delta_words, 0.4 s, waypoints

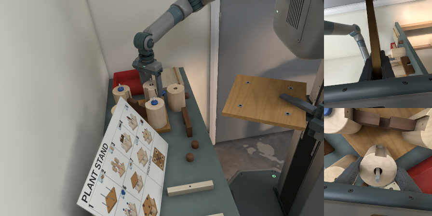R -125 672 964, 0 100 0, -79 0 61, 83. L 364 555 670, -53 0 84, 0 100 0, 15. Base. Camera 768, -7 63 77, 99 12 0

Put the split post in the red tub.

R left 1 up 31 tipaway 0 close 10 L up 1 tipleft 1 close 15 B500500500
